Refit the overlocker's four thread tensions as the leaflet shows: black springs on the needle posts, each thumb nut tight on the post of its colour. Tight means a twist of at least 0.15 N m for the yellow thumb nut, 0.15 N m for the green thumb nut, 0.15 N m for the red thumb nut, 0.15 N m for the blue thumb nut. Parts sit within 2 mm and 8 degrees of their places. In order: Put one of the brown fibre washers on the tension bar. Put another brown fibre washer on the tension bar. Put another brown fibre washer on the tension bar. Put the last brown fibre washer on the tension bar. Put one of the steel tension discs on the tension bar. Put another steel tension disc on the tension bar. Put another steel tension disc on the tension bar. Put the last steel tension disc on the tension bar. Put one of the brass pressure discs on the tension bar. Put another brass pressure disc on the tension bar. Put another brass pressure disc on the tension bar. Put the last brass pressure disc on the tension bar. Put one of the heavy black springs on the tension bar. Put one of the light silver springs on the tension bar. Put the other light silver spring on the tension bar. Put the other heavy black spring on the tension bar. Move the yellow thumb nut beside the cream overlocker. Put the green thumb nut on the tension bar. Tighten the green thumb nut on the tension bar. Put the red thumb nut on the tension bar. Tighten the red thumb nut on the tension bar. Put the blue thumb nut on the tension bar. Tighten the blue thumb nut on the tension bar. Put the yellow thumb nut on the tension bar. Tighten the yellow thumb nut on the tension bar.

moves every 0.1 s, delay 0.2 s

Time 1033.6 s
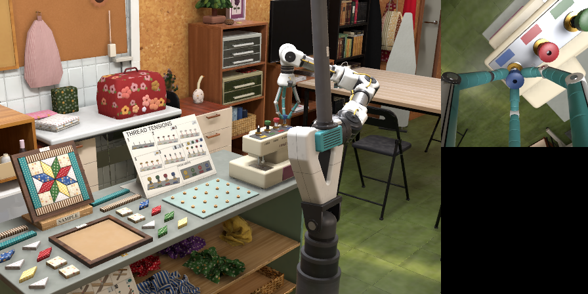C518 R578658865500600500420500560021t500484699i515508699m485509698e659617838

R500501499500572500500e503498498
R500501499500573500500
R500500499500573500500
R500501499500573500500
R500501499501572500500
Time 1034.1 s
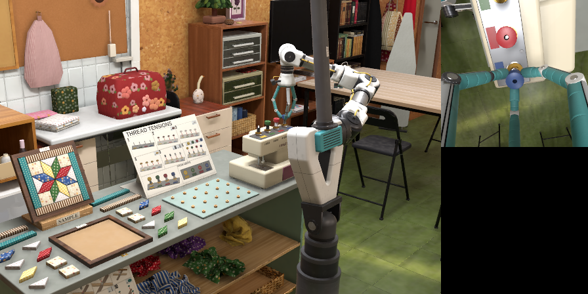C518 R578658865500600500499500600021t500484699i515508699m485509698e660616837

R501501499501572500500e504499498
R501501499501572500500
R501500499500560500500
R501501499500539500500
hold
